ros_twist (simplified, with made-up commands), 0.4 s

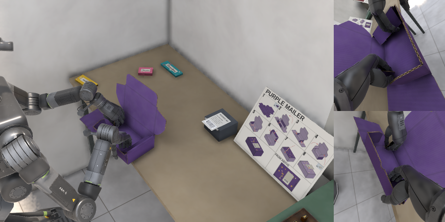R 419 -93 827, 0 -10 -100, 71 70 -7, 58, tips 15 10 125, 21 83 125, 4 83 125, -12 86 122, -27 86 109. L 496 86 806, 26 10 -96, -44 90 -2, 0, tips 16 -38 124, 21 -51 124, 5 -51 125, -12 -51 121, -27 -54 109. Base. Camera -50 -1238 2166, 40 63 -67, 84 -54 0

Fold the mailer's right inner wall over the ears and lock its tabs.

right_twist: {linear: {x: -0.002, y: 0.000, z: -0.001}, angular: {x: 0.00, y: 0.00, z: 0.00}}
right_gripper: {position: 0.058}
right_thumb: {thumb_x: 0.000, thumb_y: 0.000, thumb_z: 0.000}
right_index: {index_x: 0.000, index_y: 0.000, index_z: 0.000}
right_middle: {middle_x: 0.000, middle_y: 0.000, middle_z: 0.000}
right_ring: {ring_x: 0.000, ring_y: 0.000, ring_z: 0.000}
right_little: {little_x: 0.000, little_y: 0.000, little_z: 0.000}
left_twist: {linear: {x: -0.001, y: -0.001, z: -0.010}, angular: {x: 0.01, y: 0.02, z: 0.00}}
left_gripper: {position: 0.000}
left_thumb: {thumb_x: 0.000, thumb_y: 0.000, thumb_z: 0.000}
left_index: {index_x: 0.000, index_y: 0.000, index_z: 0.000}
left_middle: {middle_x: 0.000, middle_y: 0.000, middle_z: 0.000}
left_ring: {ring_x: 0.000, ring_y: 0.000, ring_z: 0.000}
left_little: {little_x: 0.000, little_y: 0.000, little_z: 0.000}
cmd_vel: {linear: {x: 0.000, y: 0.000}, angular: {z: 0.000}}
